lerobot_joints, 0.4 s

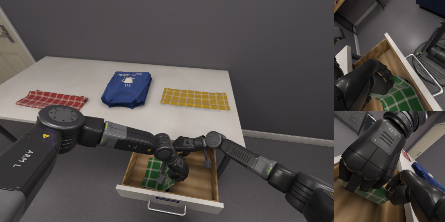R joints 35 34 -60 80 94 -40 -62, 446 -70 806, 8 26 -96, 27 92 28, 0, tips 16 43 122, 21 58 125, 4 57 125, -13 53 122, -27 54 110. L joints 76 8 -119 86 -95 38 160, 341 -48 807, 4 27 -96, 17 95 27, 1, tips 16 -42 122, 21 -57 124, 4 -58 125, -13 -55 122, -28 -56 109. Torso joints 390. Base. Head -3 45. Camera 74 -6 1485, 71 -4 -71, -5 -100 0
{"right_j1.pos": 34.8, "right_j2.pos": 33.9, "right_j3.pos": -59.6, "right_j4.pos": 80.1, "right_j5.pos": 93.9, "right_j6.pos": -39.6, "right_j7.pos": -61.8, "right_grip.pos": 0, "right_thumb_x.pos": 16.2, "right_thumb_y.pos": 42.6, "right_thumb_z.pos": 122.4, "right_index_x.pos": 20.8, "right_index_y.pos": 58.1, "right_index_z.pos": 125.4, "right_middle_x.pos": 3.8, "right_middle_y.pos": 57.0, "right_middle_z.pos": 125.2, "right_ring_x.pos": -12.8, "right_ring_y.pos": 52.5, "right_ring_z.pos": 121.9, "right_little_x.pos": -27.5, "right_little_y.pos": 53.6, "right_little_z.pos": 109.6, "left_j1.pos": 76.2, "left_j2.pos": 7.9, "left_j3.pos": -119.3, "left_j4.pos": 86.1, "left_j5.pos": -95.1, "left_j6.pos": 38.5, "left_j7.pos": 159.8, "left_grip.pos": 1, "left_thumb_x.pos": 16.2, "left_thumb_y.pos": -42.0, "left_thumb_z.pos": 121.8, "left_index_x.pos": 20.7, "left_index_y.pos": -57.5, "left_index_z.pos": 124.3, "left_middle_x.pos": 4.5, "left_middle_y.pos": -57.8, "left_middle_z.pos": 124.5, "left_ring_x.pos": -12.8, "left_ring_y.pos": -54.7, "left_ring_z.pos": 121.9, "left_little_x.pos": -27.9, "left_little_y.pos": -56.3, "left_little_z.pos": 109.3, "t1.pos": 390.4, "forward.pos": 0.0, "left.pos": 0.0, "turn_left.pos": 0.0, "pan.pos": -2.9, "tilt.pos": 44.7}

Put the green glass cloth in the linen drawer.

{"right_j1.pos": 31.7, "right_j2.pos": 33.9, "right_j3.pos": -57.3, "right_j4.pos": 75.4, "right_j5.pos": 98.7, "right_j6.pos": -40.3, "right_j7.pos": -70.9, "right_grip.pos": 0, "right_thumb_x.pos": 16.2, "right_thumb_y.pos": 52.3, "right_thumb_z.pos": 118.5, "right_index_x.pos": 20.4, "right_index_y.pos": 49.1, "right_index_z.pos": 122.2, "right_middle_x.pos": 4.1, "right_middle_y.pos": 52.4, "right_middle_z.pos": 123.0, "right_ring_x.pos": -12.5, "right_ring_y.pos": 52.7, "right_ring_z.pos": 121.2, "right_little_x.pos": -27.4, "right_little_y.pos": 53.6, "right_little_z.pos": 109.6, "left_j1.pos": 67.7, "left_j2.pos": 5.2, "left_j3.pos": -113.5, "left_j4.pos": 79.5, "left_j5.pos": -101.4, "left_j6.pos": 42.4, "left_j7.pos": 158.5, "left_grip.pos": 0, "left_thumb_x.pos": 16.2, "left_thumb_y.pos": -49.8, "left_thumb_z.pos": 118.8, "left_index_x.pos": 20.3, "left_index_y.pos": -51.9, "left_index_z.pos": 122.2, "left_middle_x.pos": 4.6, "left_middle_y.pos": -55.5, "left_middle_z.pos": 123.5, "left_ring_x.pos": -12.4, "left_ring_y.pos": -54.6, "left_ring_z.pos": 121.9, "left_little_x.pos": -27.9, "left_little_y.pos": -56.9, "left_little_z.pos": 109.3, "t1.pos": 390.4, "forward.pos": 0.0, "left.pos": 0.0, "turn_left.pos": 0.0, "pan.pos": -2.9, "tilt.pos": 44.8}
